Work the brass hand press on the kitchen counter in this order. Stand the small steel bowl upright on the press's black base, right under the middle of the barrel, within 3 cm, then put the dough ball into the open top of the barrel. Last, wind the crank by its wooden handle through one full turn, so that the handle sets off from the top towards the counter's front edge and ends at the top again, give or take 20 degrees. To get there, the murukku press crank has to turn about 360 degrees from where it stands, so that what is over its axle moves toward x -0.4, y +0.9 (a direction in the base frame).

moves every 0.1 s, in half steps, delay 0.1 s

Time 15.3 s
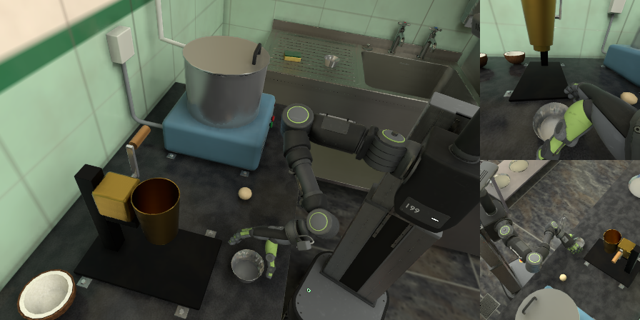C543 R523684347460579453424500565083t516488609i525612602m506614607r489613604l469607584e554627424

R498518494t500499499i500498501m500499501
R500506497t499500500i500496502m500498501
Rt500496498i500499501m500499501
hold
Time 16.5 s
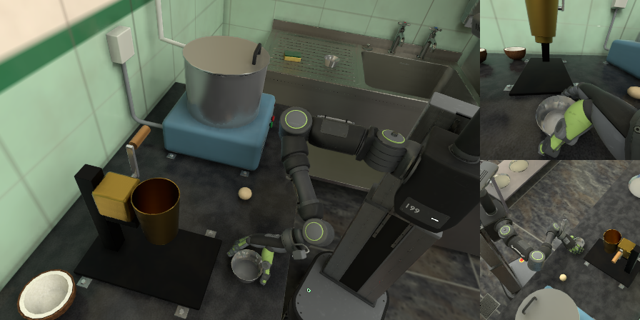C543 R522687346460579453424500565083t516493611i525603609m506605613r489605608l470600589e553627422

Rt500504503m500494501r500495502
Rt500505503m500495500l501497502
Rt500506503m500496500
Rt500506502m500496500r500494501
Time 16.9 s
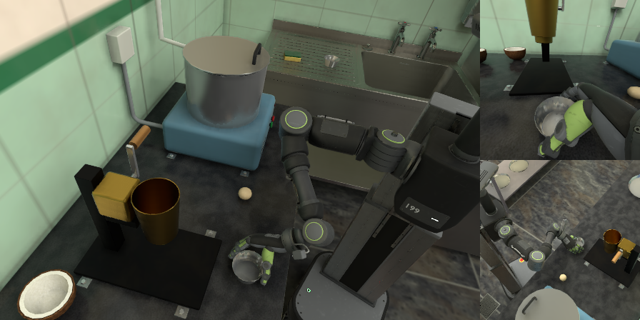C543 R522687346460579453424500565083t516493611i525597611m506599615r489600611l471597591e553627422

Rt500502501i500504499m500495500l500498501
Rr500495500l500497502
Rt500501500m500496500r500497500
Rm500495500r500496500l500498501
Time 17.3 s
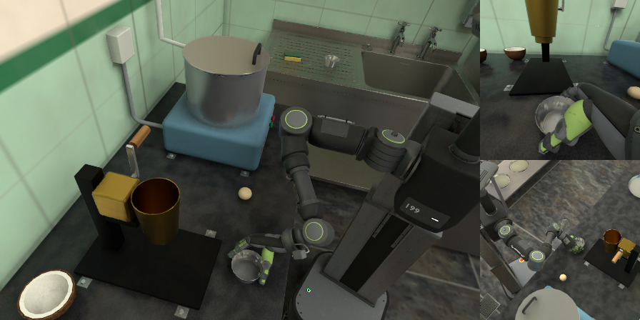C543 R522687346460579453424500565083t516495613i525601609m506594614r489594612l471594593e553627422

Rr500496500l500496502
Rt500504501i500498501m500501500r499499500l500499501
Rt500511502i500496501m501500500
Rt500518502i500493502m500498500r499501500
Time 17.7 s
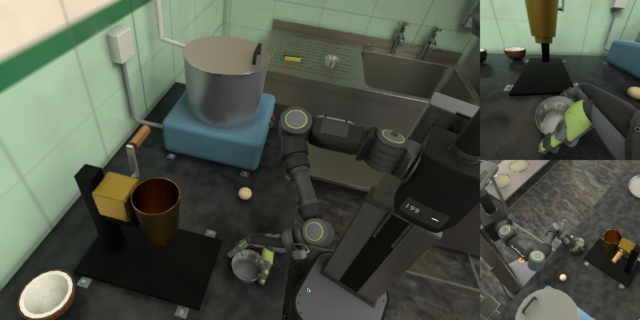C543 R522687346460579453424500565083t516496613i525601609m506591614r489591611l471590595e553627422

Rt500520502i500492502m500494500
R500490500t500516501m500493500r500499500
R500470500t501515501i499491502m500491500r500497500l500501500
R484456502500502500500r500499500
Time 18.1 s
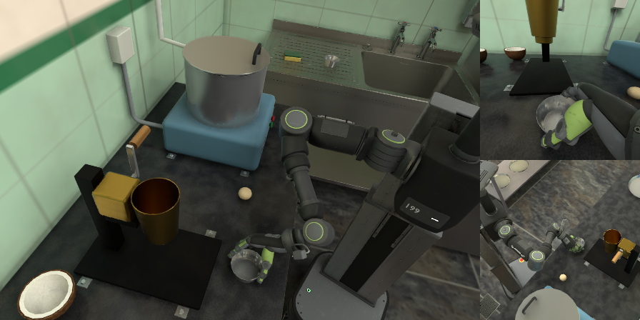C543 R522687346460579453424500565077t516502614i525599610m506593614r489592611l471589595e553627423

R456456505500508500500
R429470508500512500500i500493502
R412486509498514501500
R407498509501516502500
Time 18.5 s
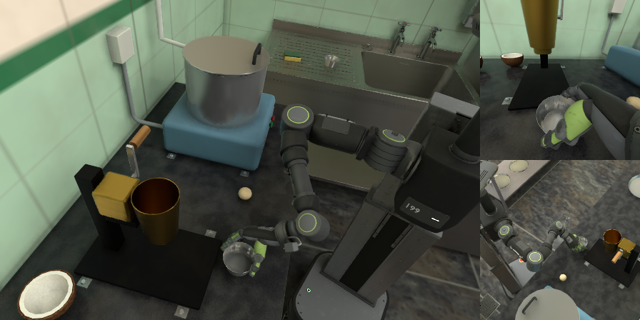C543 R515679347458579455427501568076t516502614i525598610m506592614r489591611l471590595e554626425

R407500509501516502500
R407498509501516502500
R407500509498516501500
R407504509498514501500
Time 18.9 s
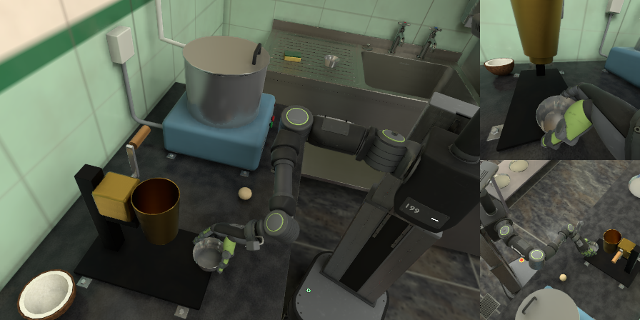C543 R492679349453579461436500577077t516502614i525599610m506592614r489591611l471590595e552625419

R410508510500510500500
R420510510
R436510508501502502500
R459514506
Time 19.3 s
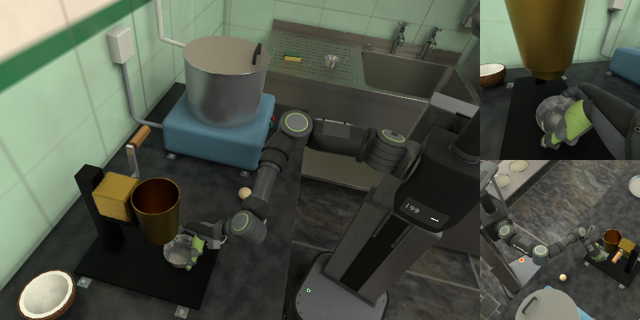C543 R476681351451579463441501581077t516502614i525599610m506592614r489591611l471590595e550624413

R477516502
R488512501
hold
R501500502
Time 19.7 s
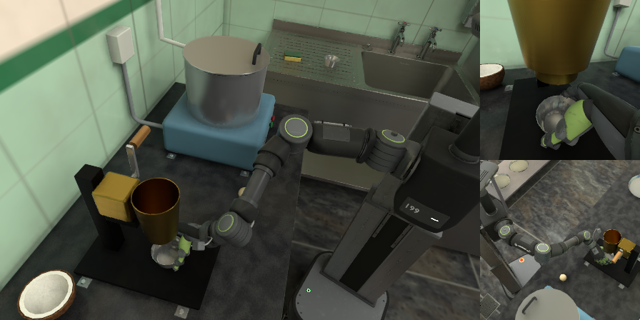C543 R469684352450579464441500581077t516502614i525599610m506592614r489591611l471590595e549625409

hold
hold
hold
hold
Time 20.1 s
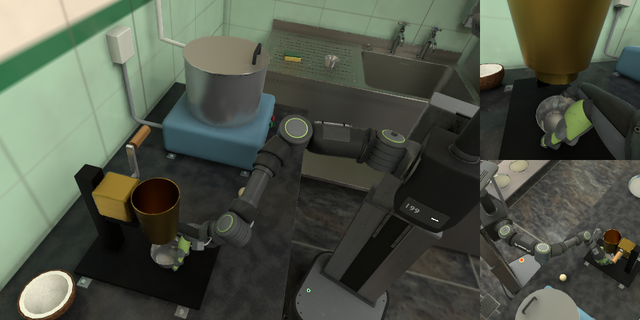C543 R470684352450579464441500581077t516502614i525599610m506592614r489591611l471590595e550625409

Rt501507501i499496501m500496500
Rt499500500i500499500m500499500
Rt500499500i500501499m500501500r500501500l500501500
Rt500499500i500502499m500502500r500502500l500502499
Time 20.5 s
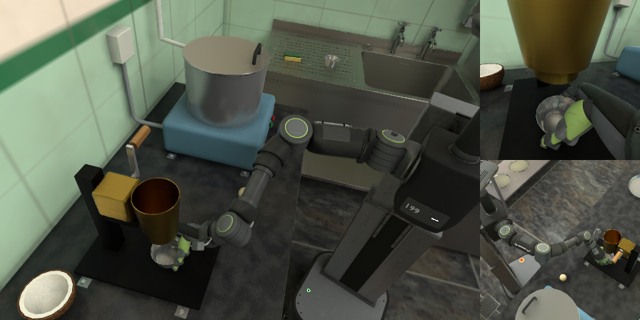C543 R470684352450579464441500581078t516501613i525599610m506593614r489591611l471590595e550625409

Rt500499500i500503498m500502500r500503500l500502499
Rt500498499i500503498m500503500r500502500l500503499
Rt500491496i500509495m500512498r500512497l499509495
Rt500488495i500511494m500516495r499516494l498512493
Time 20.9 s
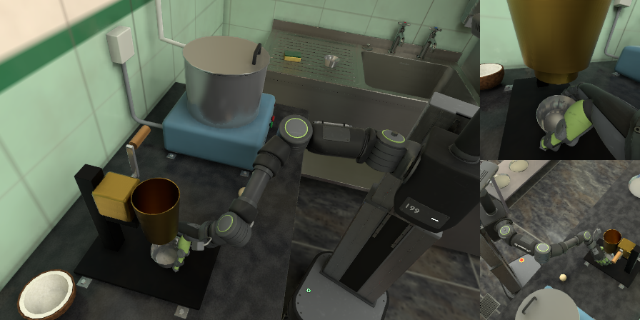C543 R470684352450579464441500581083t516499613i525601608m506595614r489594611l471591594e550625409

Rt500491496i500508496r499515494
Ri500503499r499509495
Rt500499499i500499501r500504498l499504497
hold
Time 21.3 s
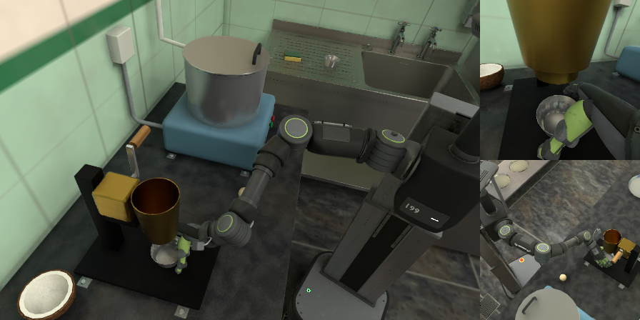C543 R470684352450579464441500581083t516489609i525611603m506610610r489610605l470603587e550625409

hold
hold
R513488508
R528478517
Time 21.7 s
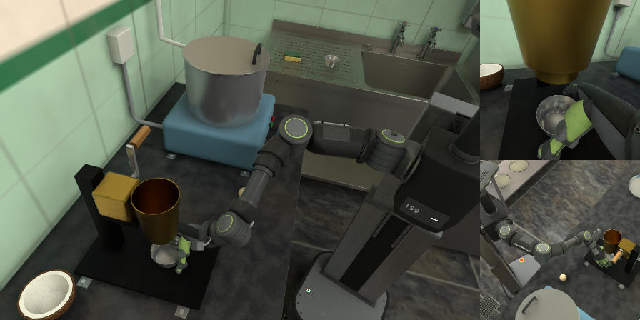C543 R470684352450579464441500581083t516489608i525610604m506611609r489611605l469605585e550625409

R540468527
R549462536
R563458548499504498500
R575458561500508497500
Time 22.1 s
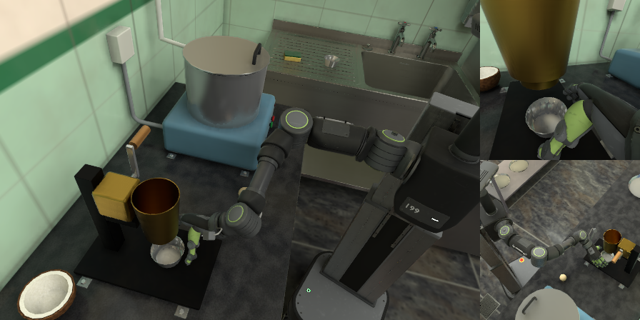C543 R476679357450579464441500581083t516489608i525610604m506611609r489611605l469605585e552625419

R582472573502514493500
R580490580504520489500
R579504583506524488500e535510556
R578510584506528488500e537506552
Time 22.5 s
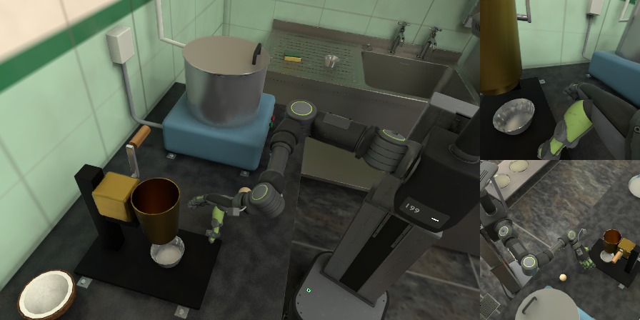C543 R492674371451581469448501586083t516489608i525610604m506611609r489611605l469605585e559628434

R579512589505528486500e543506550
R577512587505528486500e547508552
R579510586506528485500
R579512586506528485500
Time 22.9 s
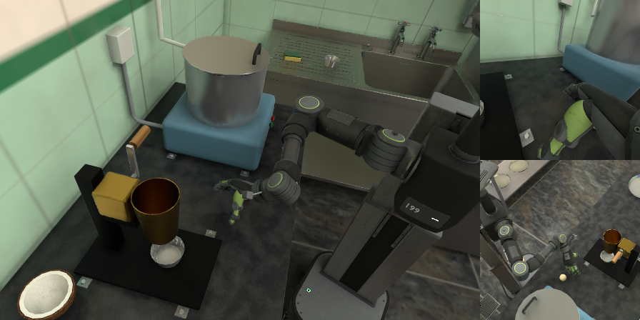C543 R507676389453586480465502594083t516489608i525610604m506611609r489611605l469605585e567629445

R574510582505528486500
R569512576506526488500
R555508561504520489500
R541506544504514492500
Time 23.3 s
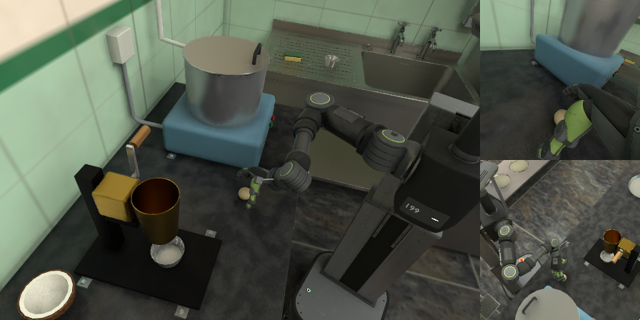C543 R522678406458590492483501599083t516489608i525610604m506611609r489611605l469605585e579631453

R521504522504508495500
R508502507
hold
hold
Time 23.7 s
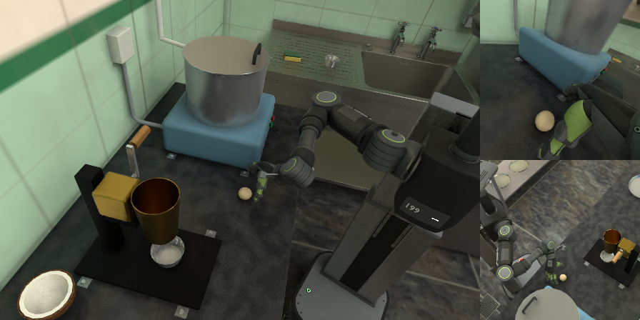C543 R528679412461592496489500599083t516489608i525610604m506611609r489611605l469605585e583631456

hold
Ri499499500m500499500
Rt500502502i497497502m499486502r499495502
Rt500505503i494494503m498457493r498469503l501483508
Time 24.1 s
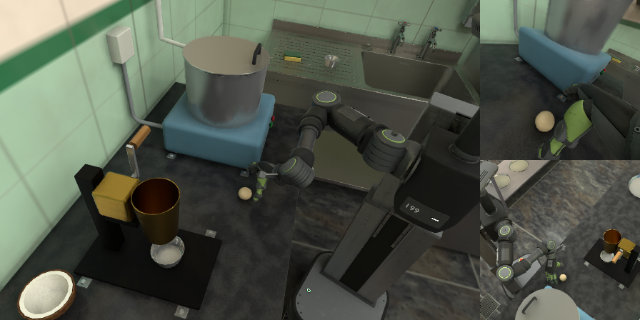C543 R528679412461592496490500599083t516489608i525610604m506611609r489611605l469605585e583631456

Rt500508504i494492504m499445474r498440484l503454505
Rt500509504i495493503m501456461r500444463l505442483
Rt500506502r504467457l504457466
Rt500503501r503492473l504482468
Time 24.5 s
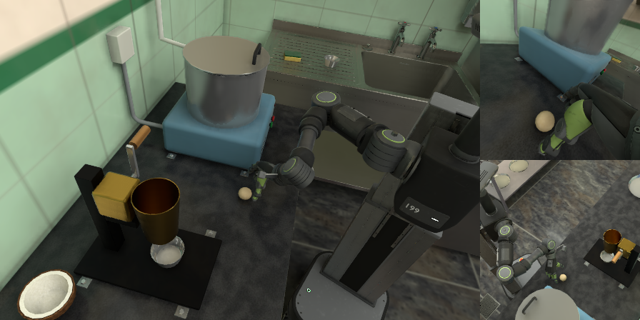C543 R528679412461592496490500599068t516495612i519602608m505556588r485554592l470562591e583631456

Rm500498495r500498491l501497484
Rm500499498r500500496l501500495
R498508497t500507500i500495502l501500498
R486526495t500512500i499490503
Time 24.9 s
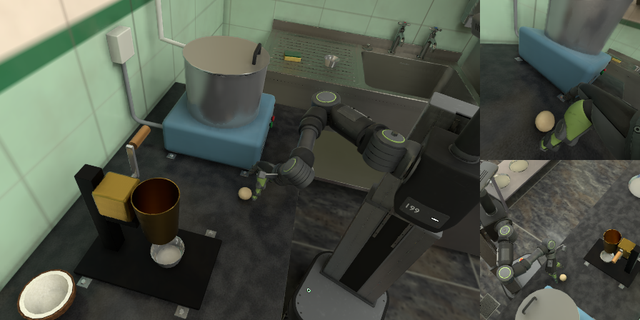C543 R528679412461592496490500599060t516498613i517600609m506550571r488546565l474544559e583631456

R481540494t500512500i499490503
R481546494t500505500i500491502
R486544495t500504500i500496501
R492536496
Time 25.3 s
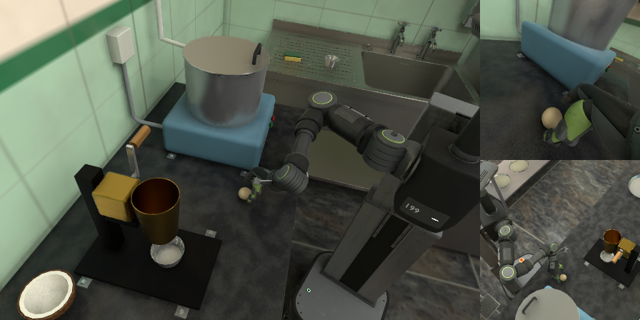C543 R524686411461592496490500599044t516510613i517590612m506550571r488546564l474544558e580631454

R496524498t500508500i500495501m500500498r500500499l500500499
R499510498t500499500i499500500m500501500r499500500l499500500
Rt500506500i500494501m500500499r500500499l500500499
Rt499501500i500501500m500500501r500500501l500500501
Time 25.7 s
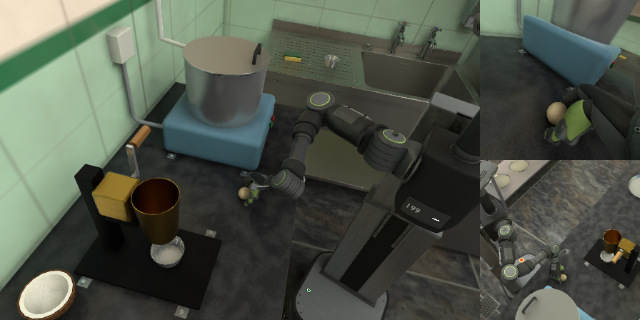C543 R524690411461592495489500599040t517512613i517587612m506550570r488546563l474544558e578631453

hold
Ri500498500
Rt499504500i500495500
Ri500497500
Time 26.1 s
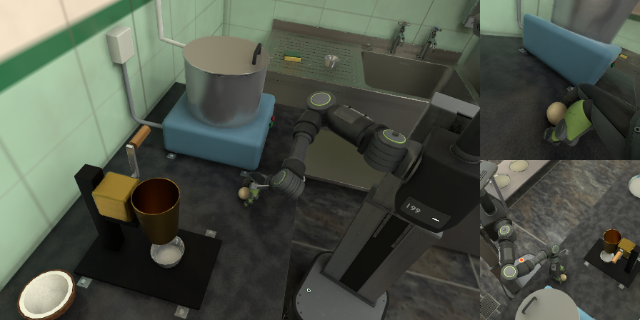C543 R523690411461592495489501599040t517512613i517586612m506550571r488546564l474544558e579631453

Rt499505500
hold
hold
Rt499501500i499504500
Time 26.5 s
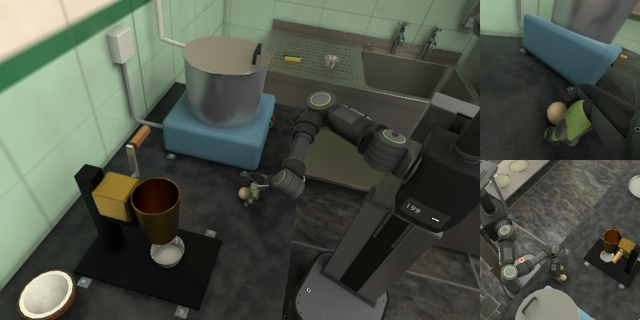C543 R523690411461592494489501599038t517512613i517583613m506550571r488546564l474544559e579631453

Rt500506500i500499500m500500499r500500498l500500498
Rt500508500i500497501m500500497
Ri500495501r500500497l501500498
Rm500500497l501500498
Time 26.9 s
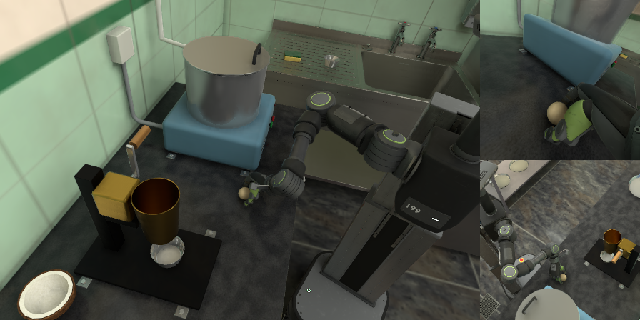C543 R523690411461592494489501599038t517512613i517583613m506550570r488546563l474544557e579631453

Rt500510499i500496500m500500497r500500498
Rt499511499i500495500r500500498l500500498
Rt499513499i500496500m500500497r500500498l500500498
Rt499514499i500497500r500500498l500500498
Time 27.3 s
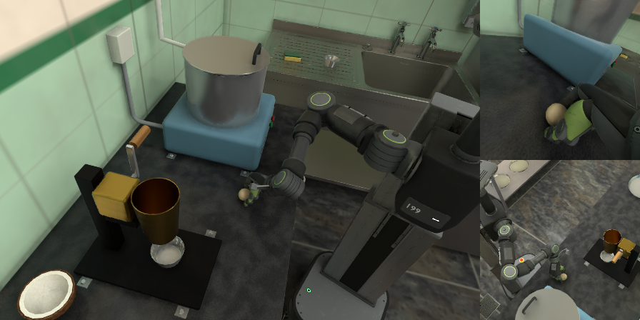C543 R523690410461592494489501599032t517514613i517576613m506550566r488546560l475544555e579631453

Rt500515499i500497500m500500498r500500498l500500498
R498506504m500500498r500500498
R497496502i500497500r500501498
R494484499i501496500l500501499
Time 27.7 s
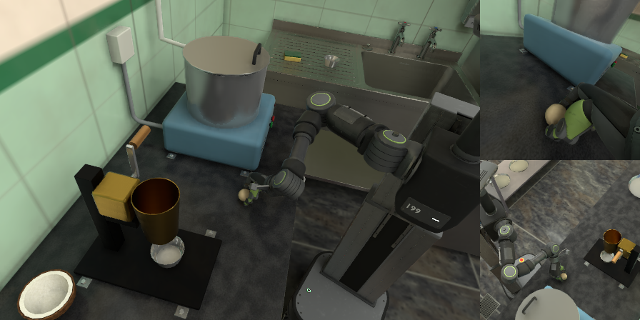C543 R523690410461592494489501599028t517517614i518573613m506550563r488546558l475544553e579631453

R490460490503498500500i501494500
R488440481503494500500t500507499i500497500m500500501l500501500
R476422468506484501500r500500501l500500501
R463412458507474500500m500500502
